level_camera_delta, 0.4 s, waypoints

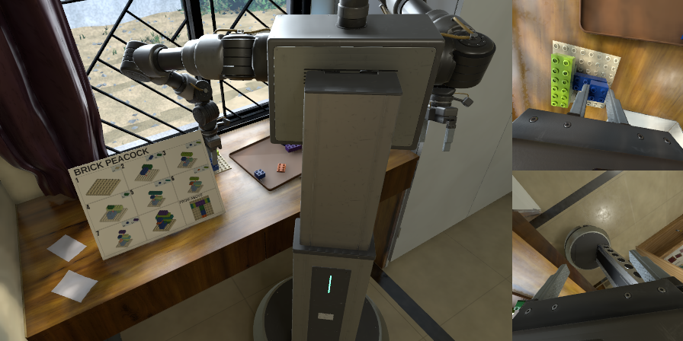R 538 707 990, -6 94 -35, 23 -32 -92, 110. L -215 868 1167, -1 100 0, 49 0 -87, 30. Base. Camera 924, -3 63 78, 100 5 0

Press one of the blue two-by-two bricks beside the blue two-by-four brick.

R500500500500500500500 L500508500501501499470 B500500500
